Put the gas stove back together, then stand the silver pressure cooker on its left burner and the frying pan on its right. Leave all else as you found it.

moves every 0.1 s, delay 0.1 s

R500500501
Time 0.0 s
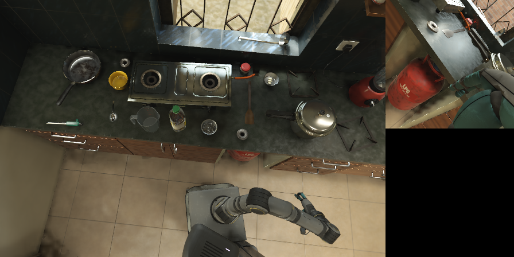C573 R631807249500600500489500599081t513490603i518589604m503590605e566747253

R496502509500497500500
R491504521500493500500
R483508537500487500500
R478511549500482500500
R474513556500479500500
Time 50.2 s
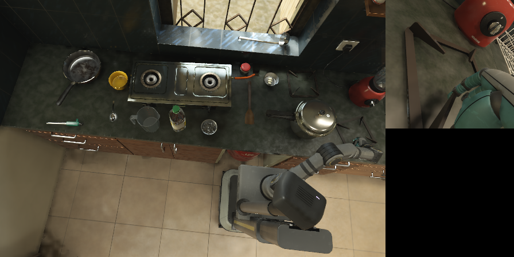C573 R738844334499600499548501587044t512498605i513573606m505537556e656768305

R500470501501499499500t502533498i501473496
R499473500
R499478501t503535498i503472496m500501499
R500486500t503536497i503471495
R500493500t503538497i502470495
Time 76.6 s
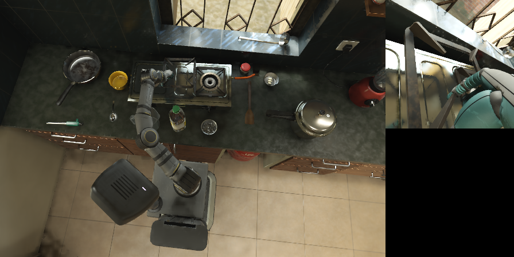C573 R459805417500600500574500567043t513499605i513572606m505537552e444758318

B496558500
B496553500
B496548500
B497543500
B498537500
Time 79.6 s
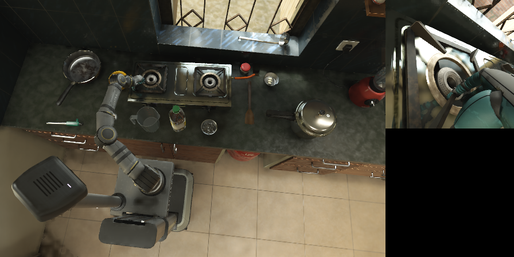C573 R422821417498600497574504567043t514499605i513572606m505537552e403762321

Rt500510501i500492500
Rt499500500i500501500
Rt500499500
R501499499t500499500i501501500
Rt500498500i501501500
Rt499495499i500507500m500500502
Rt499495499i500512499m500499505
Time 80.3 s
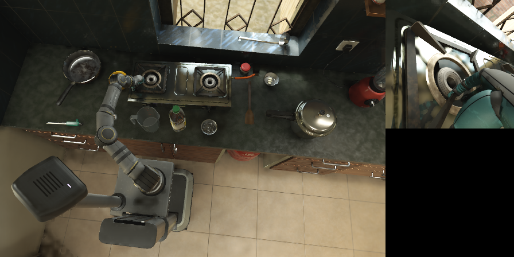C573 R422821417498600497574504567049t514495605i513576606m505537552e403762321

Ri499511498m500498506
Rt500499500i500505499m500499506
Rt500501500m500500505
hold
Rm500501502
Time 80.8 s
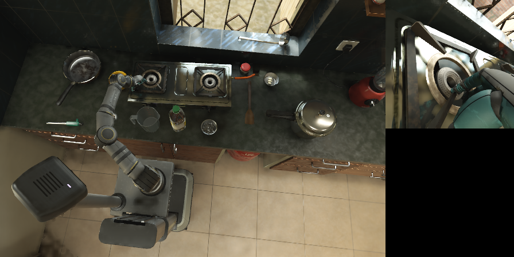C573 R422821417498600497574503567057t513491604i513587605m505536561e403762321

hold
hold
R501487500
R503474500500499501500
R511466498497496502500
R522468495494491503500
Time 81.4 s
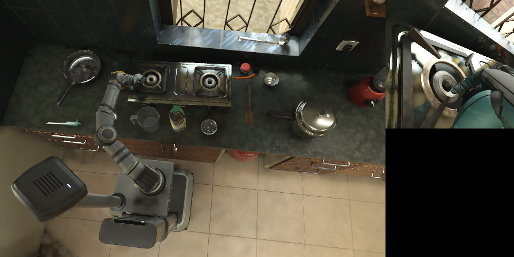C573 R423814417497600496573505568058t513492604i513587605m505537562e405759321

R532476494492487504500
R538484493491484505500e523476504
R540489493490483505500
R541491492489483505500
R540492492489483505500
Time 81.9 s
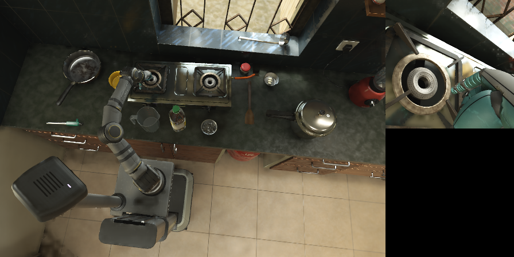C573 R438806413493598481554520582058t513492604i513587605m505537562e415748323

R540492492490483506500
R540492492490483506500
R540492492490483506500
R540492492490483505500
R539492492490484505500
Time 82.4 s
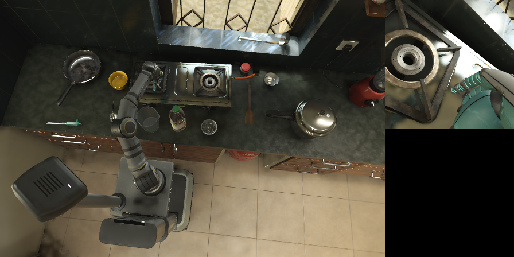C573 R456803409492593463529537588058t513492604i513587605m505537562e431744328

R535493493491486505500
R530494494492488504500
R524496495494490503500
R518497496495492502500
R511498498497495502500
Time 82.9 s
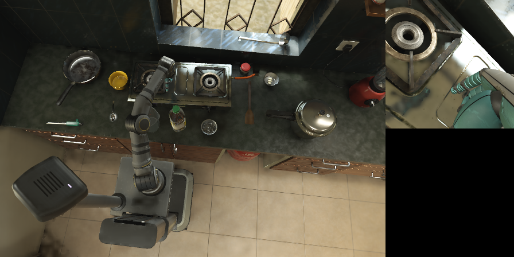C573 R469800406495587452510549587058t513492604i513587605m505537562e443748333

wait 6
R500500500
hold
hold
Rt515491497i505500500m500497504
Rt514485494i505490503m500501508
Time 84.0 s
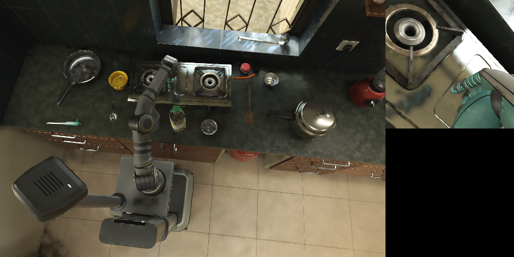C573 R470800406495587450508550586058t513491604i513587605m505537562e445749334

Rt515486493i505481503m499504510
Rt516492493i502481503m499504510
Rt516496494i500481500m500502508
Rt514499495i499482498m500501506
Rt511500496i499486498m500500506
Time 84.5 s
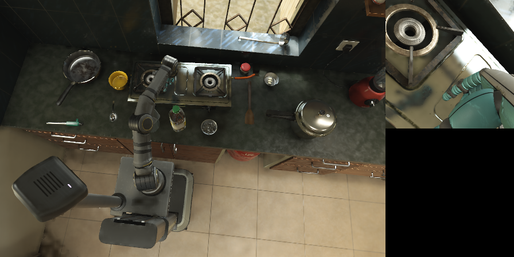C573 R470800406495587450508550586062t539476595i518563608m505539576e445749334

Rt509500497i499490498m500500506
Rt508500498i500495499m500500505
Rt509500496m500501505
Rt512499492m500501505
Rt513497490m500501505
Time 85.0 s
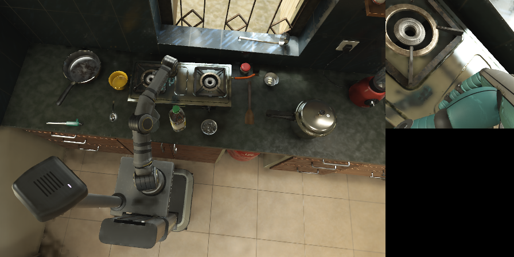C573 R470800406495587450508550586050t554482592i518550606m504540585e445749334

Rt512499491m500501505
Rt509501494m500501505
Rt510502493m500502505 B500497500
Rt510502492m500502505 B501490500
Rt511502490m500502505 B501482500
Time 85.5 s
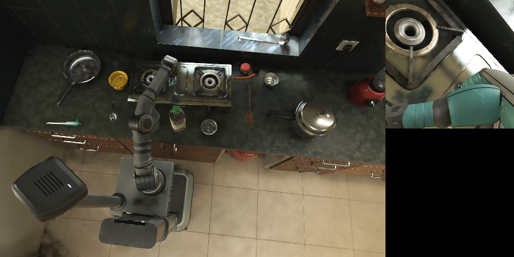C573 R470800406496587450508550586050t572483580i518550606m504542593e447749334

Rt511501488m499503505 B502475500
Rt511501487m499503505 B502468500
Rt510501486m499503505 B503462501
Rt509500485m500504505 B503456501
Rt508500484m500504504 B504450500
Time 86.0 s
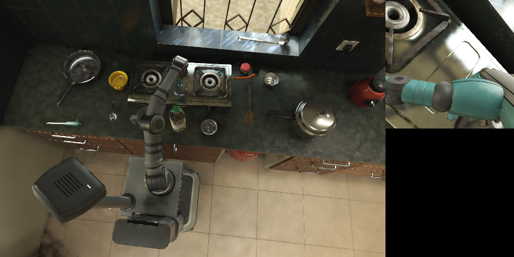C573 R487800406496587450508550586042t589494565i518550606m503546601e464749333

Rt507501484m500503503 B504444500
Rt506502484 B504440500
Rt504503489 B505436501
B505433501
B505430501
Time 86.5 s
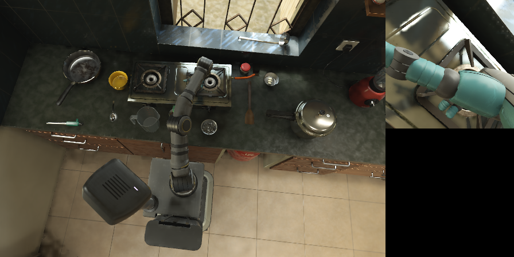C573 R518800405496587450507550586041t599497543i518550606m503550605e497749332

B505428500
B505427500
B505427501
B506427501
B506428500
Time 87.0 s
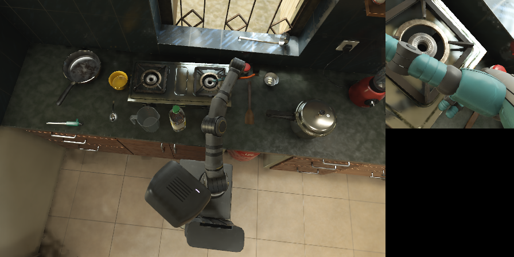C573 R557800404496587450507550586040t599497542i518550606m503550605e536749331

B505431500
B504434501
R499499499 B504437501
B505440500
B504445500
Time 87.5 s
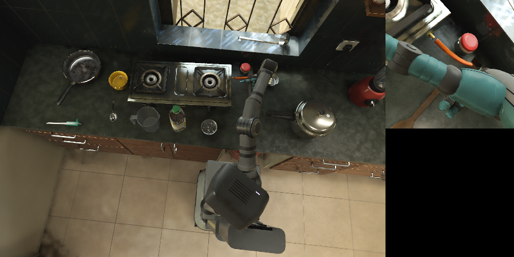C573 R593800403496587450507550586040t599497542i518550606m503550605e571749330

B504450501
B503456501
B503463500
B502470500
B502476500
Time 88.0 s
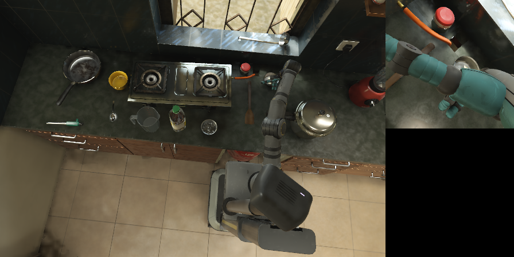C573 R617800402496587450507550586040t599497542i518550606m503550605e593749330

B501483500
B501491500
hold
hold
hold
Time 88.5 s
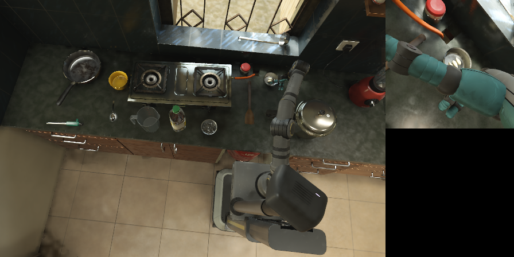C573 R622800402496587450507550586040t599497542i518550606m503550605e598749330

hold
R508501490
R515502479
R524504465
R529504459
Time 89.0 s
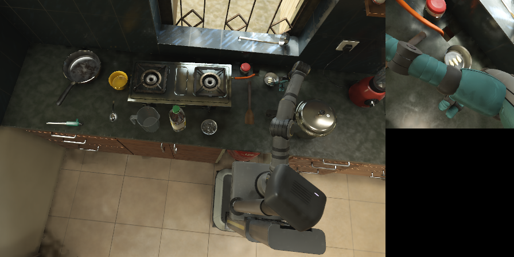C573 R626801398496587451507550587040t599497542i518550606m503550605e596743326

R528505459
R525504465499501500500
R520503472
R516502479
R510501487
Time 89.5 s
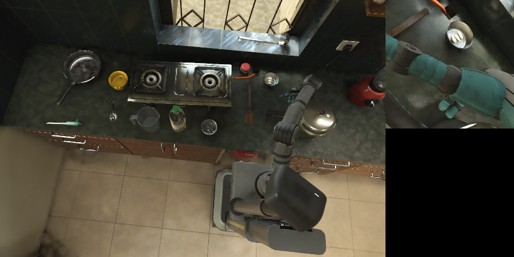C573 R637803382495587450508550586040t599497542i518550606m503550605e597735318

hold
hold
R500500500
hold
R500502500
R500509501
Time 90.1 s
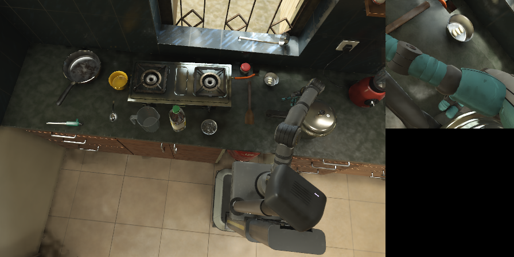C573 R638803379495586450508550586040t599497542i518550606m503550605e597734318

R500519503
R499530504
R499538505500499500500e498514513
R499543503e498515514
R498544500e498514513
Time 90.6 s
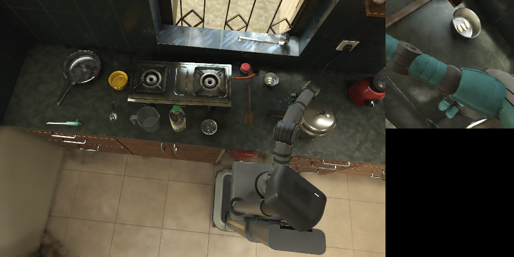C573 R638817381496586450507551586040t599497542i518550606m503550605e597739322

R498537491498500500500
R498528483495500501500
R498517481490500501500
R499510483485500501500
R500506487483500501500
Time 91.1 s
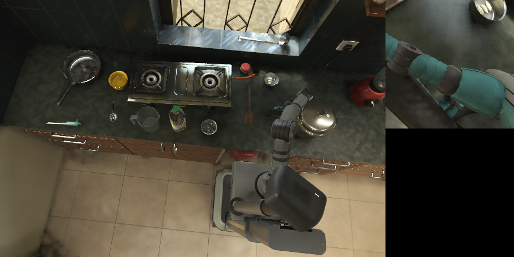C573 R637829375495580440506560580040t599497542i518550606m503550605e596743326

R500505488482500502500
R499504488482500502500
R500503487483500502500
R499501489485500501500
R500500490487500501500
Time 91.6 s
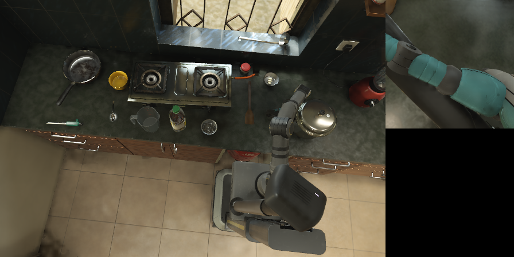C573 R636830369493561421505579561040t599497542i518550606m503550605e598751331

R500499491490500501500
R500499493492500501500
R499499494494500501500
R499500496495500500500
R500500497497500500500
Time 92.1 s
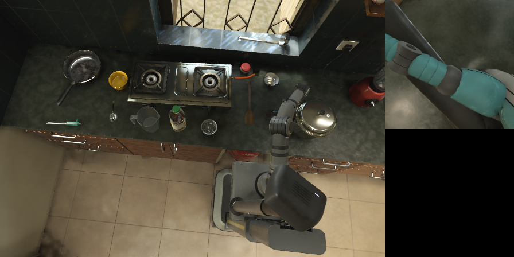C573 R636829365493551414504586551040t599497542i518550606m503550605e599754333

hold
hold
hold
Rt499499501i499487494m501486491
Rt500507506i499486494m501484491
Rt500514509i499486493m500485490
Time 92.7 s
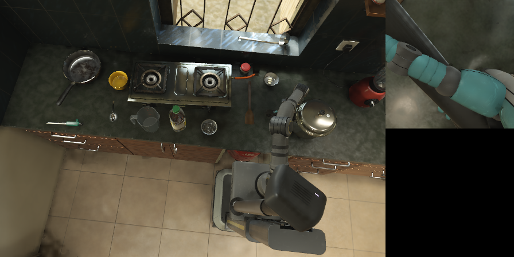C573 R636829365493550414504587550029t599498544i517540601m504539599e599754333

Rt499516508i499491493m500487488
Rt496523510i500494494m500488487
Rt491531513i500495495m501489487
Rt488532513i500496495m501490486
Rt485532514i499496494m502491486
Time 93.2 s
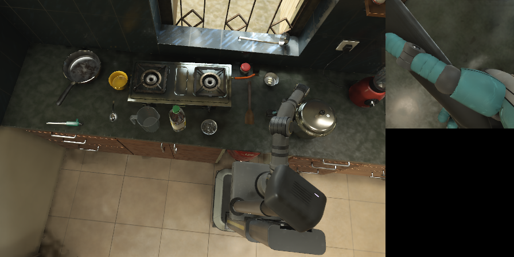C573 R635829365492550414502586550001t599515551i517530593m504528589e599754333

Rt484530515
Rm501491486
Rt484527515
Rt483526516
Rt483526517
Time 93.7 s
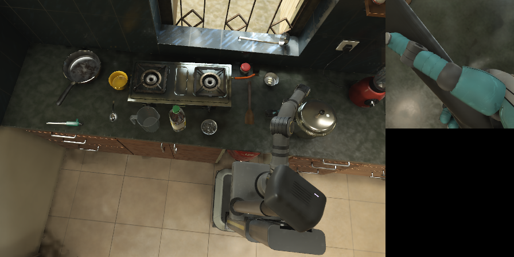C573 R635829365491551414500586551000t599518552i516529590m505527586e600754333

Rt482525518
R504498501498500494500t482525518
R504496501498500493500t482525519
R504492502497500491500
R503489502497500489500t481526519i499497498
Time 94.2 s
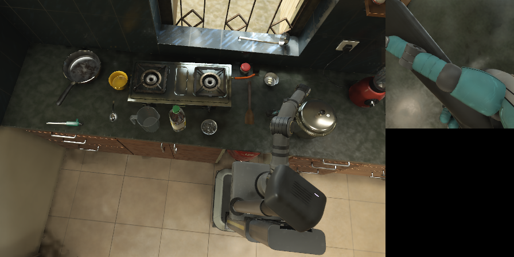C573 R636828364491550414501587550001t598516555i516530591m505529587e600754333

R502484502497499488500t482526517
R502478501497499487500t484526515e483496496
R501471501498499487500t481528518m501487484e483493495
R501467501t483532516e484490494
R501467501501500489500t486536511e487487492
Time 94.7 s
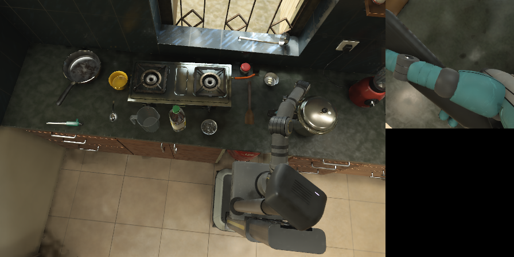C573 R636820365494545411506589545015t594506562i517534594m504534591e598753332

R501472501t489538506
R501482501t491540502
Rt489539504
R501494501t489538505
R500495501t488537506
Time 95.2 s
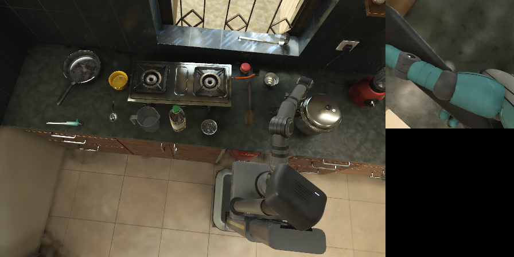C573 R636814365494545411507589545011t596510558i517533593m504534591e598751331

hold
Rt489537505
Rt489537505
Rt489537504
Rt489537504
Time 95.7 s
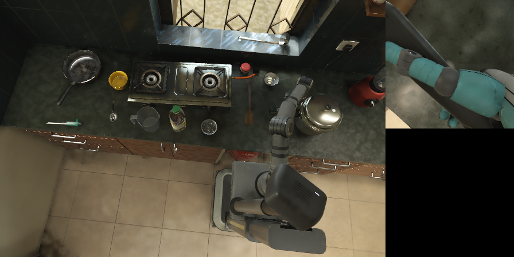C573 R636814365494545411507589545009t597511556i517533593m504533590e598751331

Rt489537504
Rt489537504
Rt489536504
Rt489536504
Rt489536504
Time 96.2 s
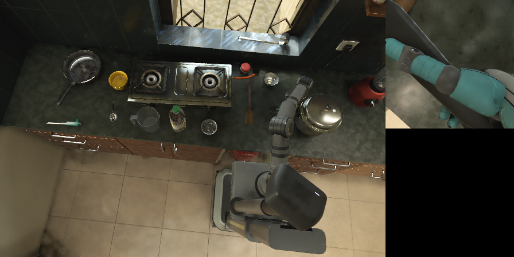C573 R636814365494545411507589545007t598513554i517533593m504533590e598751331

hold
hold
hold
hold
hold
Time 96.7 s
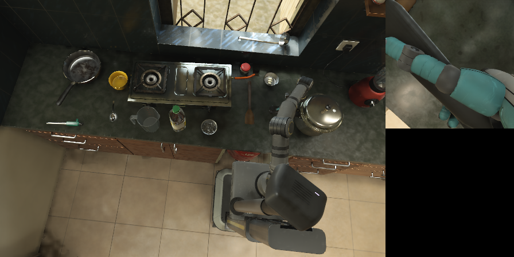C573 R636814365494545411507589545007t598514554i517533593m504533590e598751331

Rt488535504
hold
hold
hold
hold
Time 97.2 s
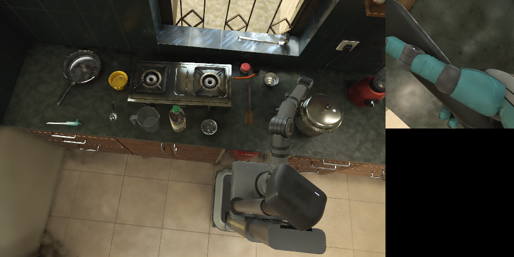C573 R636814365494545411507589545006t598514553i517533593m504532590e598751331

hold
R500494501501499490500
R500493502501498490500
R500491502502497490500
R499489503502496490500
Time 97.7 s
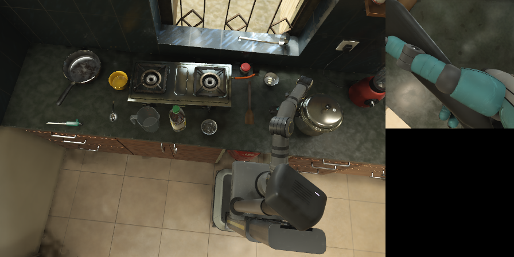C573 R636813365496545411506589545005t598515553i517533593m504532590e598750331

R499487503502494490500
R498485504502493491500
R498482506502491491500
R497479507502489491500
R497477507502487490500
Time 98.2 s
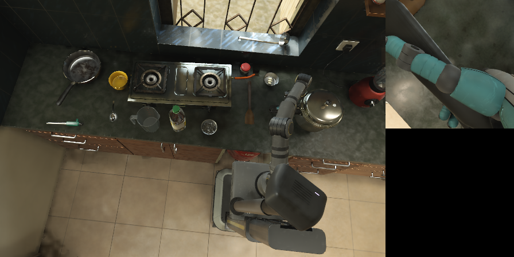C573 R636808366507546411500589546006t598514553i517533593m504532590e597749329

R497475507503486490500
R496476507503487490500
R496476507503487491500
R496476507504487491500
R497476507504487491500
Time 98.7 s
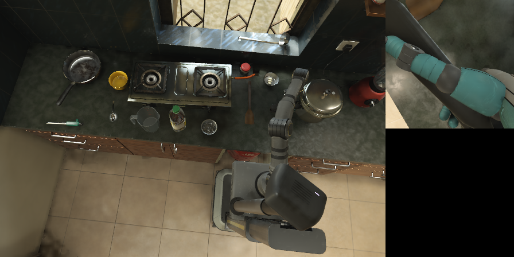C573 R635799369525546415491589545006t598514553i517533593m504532589e595746328

R496475507504487491500
R496475508505487492500
R496475507505487492500
R497476507505487492500
R497475507506487492500
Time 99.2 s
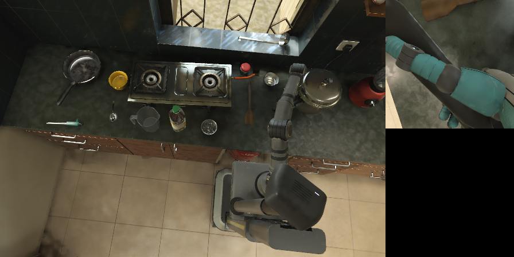C573 R634790372542546422482589542006t598514553i517533593m504532589e593744326

R497475507506487492500
R496475507507487492500
R496475507507487493500
R496475507507487493500
R497475507507487493500
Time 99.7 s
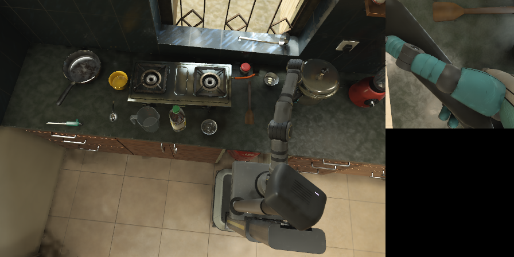C573 R633782375558546433473589538006t598514553i517533593m504532589e592741324

R497475507507487494500
R497476507508488494500
R497478506508489494500e488490488
R497481505508491494500
R498483504508493495500
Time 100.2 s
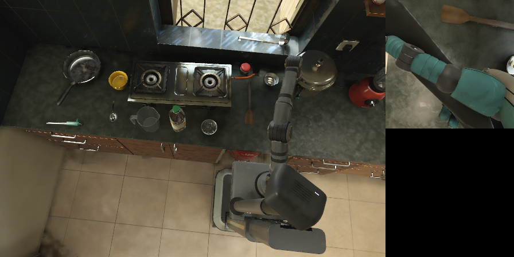C573 R632774378569546444467589532005t598514553i517533593m504532589e591740322

R498486504509495495500
R499487503509496495500
R499489503509497496500
R499490503
hold
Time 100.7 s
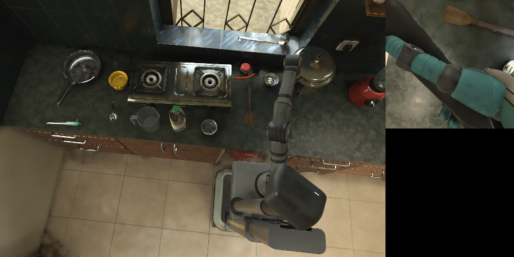C573 R632771378573546449465589530005t598514553i517533593m504532589e591739322

hold
hold
hold
hold
hold
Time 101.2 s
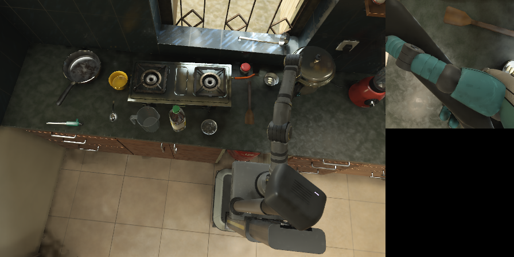C573 R632771379573546449465589530005t598514553i517533593m504532589e591739322

B500504500
B500510500
B500516500
Rt488535505 B500521500
B500526500
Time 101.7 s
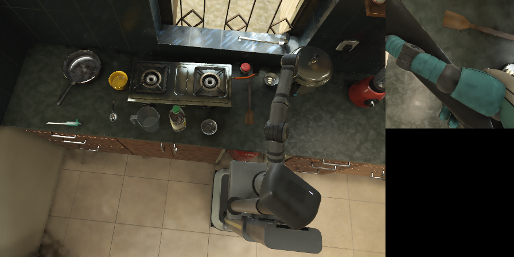C573 R626771379573546449465589530005t598514552i517533593m504532589e585740322

B500531500
B500537500
Rt488534506 B500542500
B500547500
B499551499
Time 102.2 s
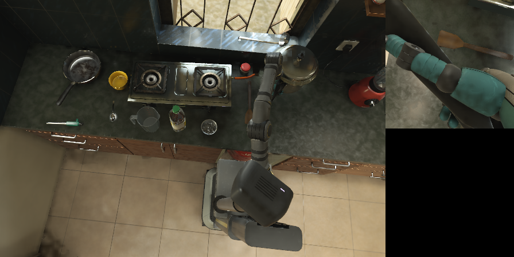C573 R606771381573546449465589530005t598514552i517533593m504532589e565739324

Rt488534506 B499555499
Rt488534507 B500559500
B500562500
B500565500
B500568500
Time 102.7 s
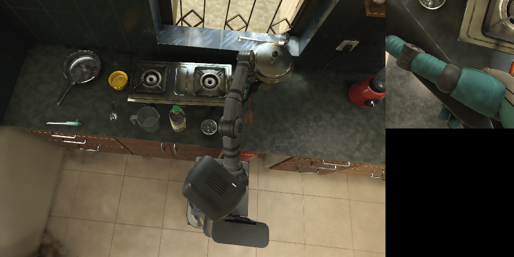C573 R574771384573546449465589530006t598514553i517533593m504532589e533739327

B500571500
B499573499
Rt488535506 B499574499
R499493501t488535505 B500574500
B500575500
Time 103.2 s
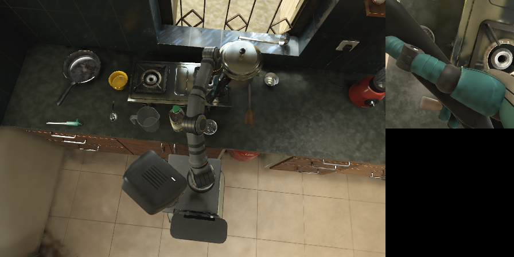C573 R535771387573546449465589530006t598514553i517532593m504532589e494739331

B500575500
Rt488535505 B500575500
B500574500
B499573499
B499572499
